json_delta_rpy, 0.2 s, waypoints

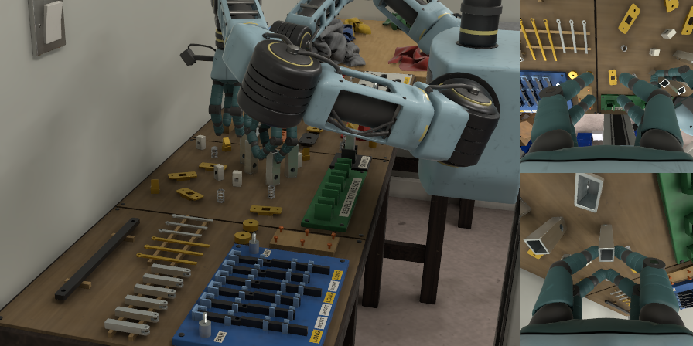R 418 -37 72, 13 19 -97, -82 57 0, 13, tips 19 -14 131, 19 15 131, -19 5 128, -19 -6 128. L 444 104 173, -1 0 -100, 3 -100 0, 33, tips 19 24 131, 19 -25 131, -19 -25 131, -19 24 131. Base. Camera 90 1297 573, 23 -90 -37, -97 -26 2

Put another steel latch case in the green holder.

{"right": {"position": {"x": -22.6, "y": -0.1, "z": 18.5}, "rotation": {"roll": 0.0, "pitch": 0.1, "yaw": 6.0}, "grip": 0.00, "thumb": {"thumb_x": 0.0, "thumb_y": 10.7, "thumb_z": -4.7}, "index": {"index_x": 0.0, "index_y": -19.0, "index_z": -8.0}, "middle": {"middle_x": 0.0, "middle_y": -8.5, "middle_z": -3.9}, "ring": {"ring_x": 0.0, "ring_y": 8.1, "ring_z": -4.0}}, "left": {"position": {"x": 4.2, "y": -37.1, "z": 0.5}, "rotation": {"roll": -0.1, "pitch": 2.9, "yaw": 10.5}, "thumb": {"thumb_x": 0.0, "thumb_y": -0.4, "thumb_z": 0.0}, "index": {"index_x": 0.0, "index_y": 0.6, "index_z": 0.0}, "middle": {"middle_x": 0.0, "middle_y": 0.6, "middle_z": 0.0}, "ring": {"ring_x": 0.0, "ring_y": -0.5, "ring_z": 0.0}}}
